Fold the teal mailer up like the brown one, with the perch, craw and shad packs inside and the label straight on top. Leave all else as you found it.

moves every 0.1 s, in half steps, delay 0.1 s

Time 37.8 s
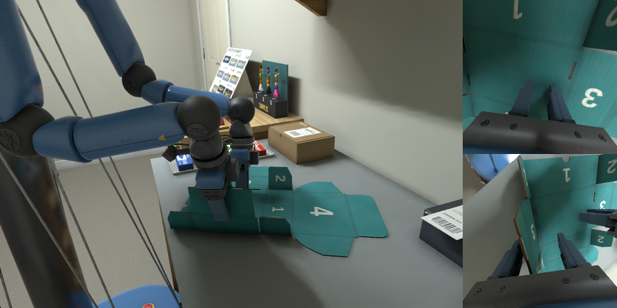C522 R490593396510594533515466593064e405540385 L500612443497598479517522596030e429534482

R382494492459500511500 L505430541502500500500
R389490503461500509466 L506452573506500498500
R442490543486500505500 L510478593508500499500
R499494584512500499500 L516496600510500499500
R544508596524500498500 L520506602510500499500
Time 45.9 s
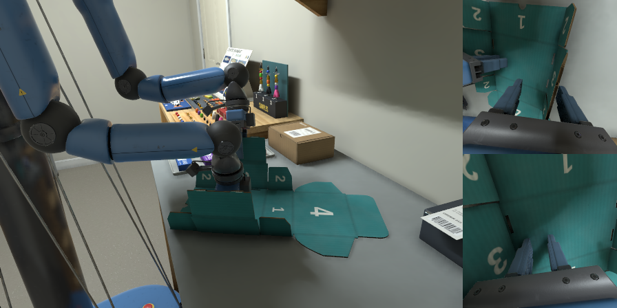C522 R494612413504598521516479596030e415540387 L500591457500593464518535592063e422537489

R502490500504500500540 L409504555538506499484
R504480500504500500540 L386492545546510496500
R506476500500498500540 L389490533545514494500
R508482499496494500540 L419494505527532494500
R510490501492492499540 L454498476510550499500
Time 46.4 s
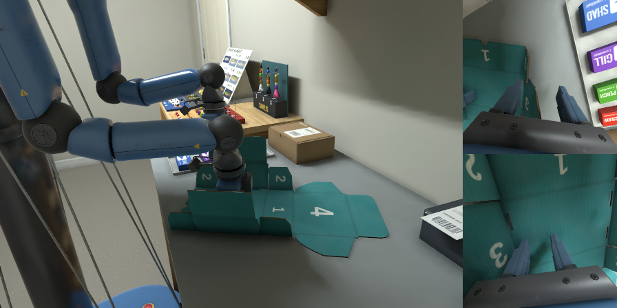C522 R495608413503598521515479596054e416539387 L477592471500600498528502596054e399540493

R516498501490492501527 L475500458502560502500
R518500501490492501500 L484500447500560502500
R516500501490490501500 L485500443500560500500
R514500501490490501500 L480502444500560500500
R514498501490492499500 L478504446498560500500
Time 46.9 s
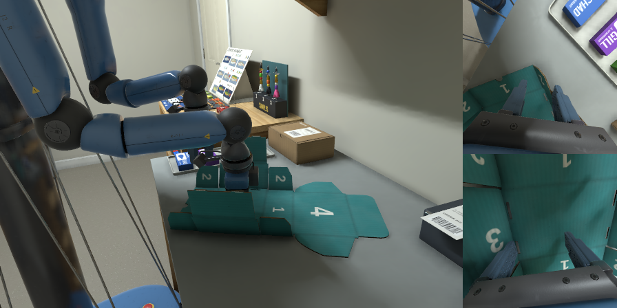C522 R499608413501599512507488599088e422538389 L471592458500600501575499566047e399540493

R514498501490492499500 L482506448498558500500
R514500501490492501500 L486516455500558498500
R516500501490492501500 L489526459500558496500
R514502501490490501500 L493536465500558494500
R512506501492490501500 L494544471499558492500
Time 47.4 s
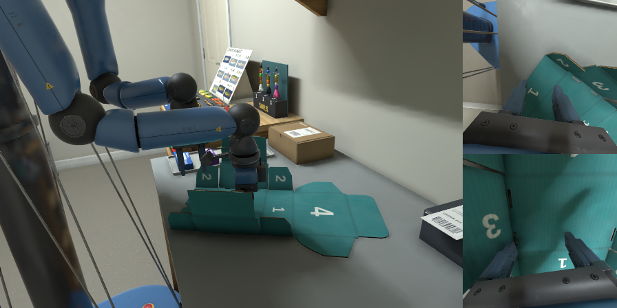C522 R503608414500600502499498600088e428537391 L466597445503600501599497516047e400540492

R508514501 L494560477498548494500
R504522500 L495572484500532496500
R502530500 L499562492500518498500
R500530500 L500542498
R500518500 L502520498
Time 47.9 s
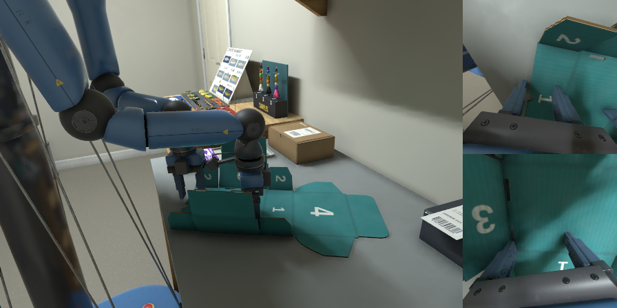C522 R505613414500600499496500600088e430536392 L465612441506600500598494483047e401540491

hold
R498512500498500500500
hold
hold
R496516500 L514504497498498498500
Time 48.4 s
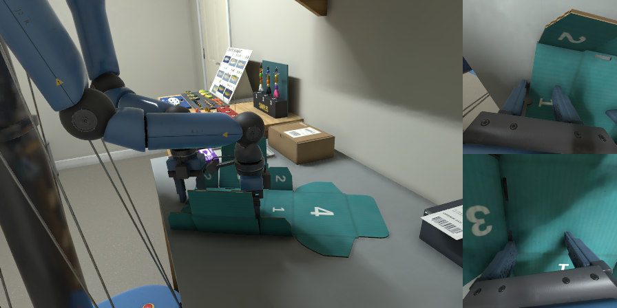C522 R505613414500600500496500600088e431536392 L465614441506600499598494483047e401540491

R494520502 L524504496
L526502496
L518498497
L516492497
L516484497
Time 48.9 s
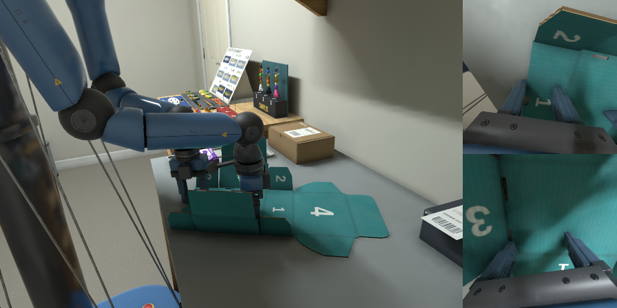C522 R505613414501600500496500600088e431536392 L467614441505600499598495483049e403540490

L518466495
L525452494
L537446491
L541450489
L512480495497500488500
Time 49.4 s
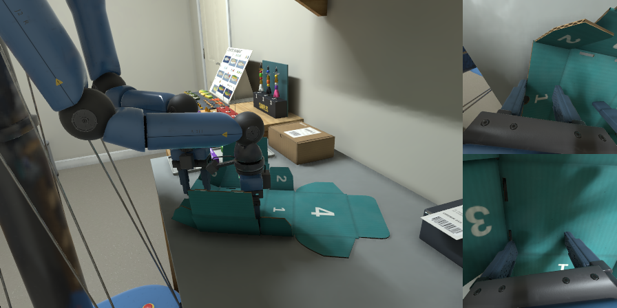C522 R505613414501600500496500600087e431536392 L470605441505600500598495483049e404540489

L476518502495498482500
L461552507495498482500
L471560506495500482500
L486540505497500488500
hold
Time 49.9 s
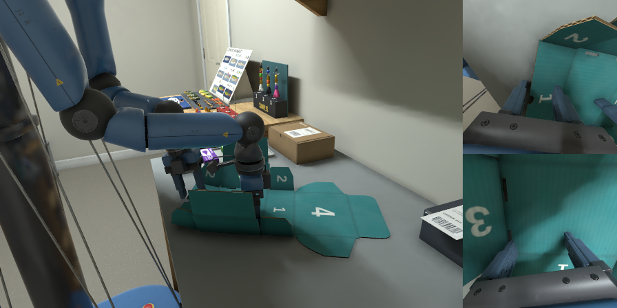C522 R505613414501600500496500600087e431536392 L465611441519598497597481483047e396540496

hold
hold
L520500500
L536494501500502500500
L532478501
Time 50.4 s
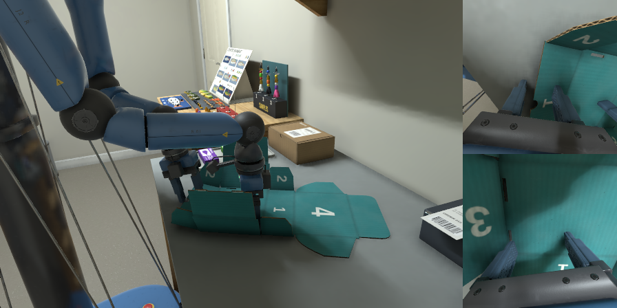C522 R505613414501600500496500600087e431536392 L466612441521598496596479483047e396540496

L518464499500500502500
L522458498502500506500
L531462494501500510500
L539474493503500514500
L545484492503500516500
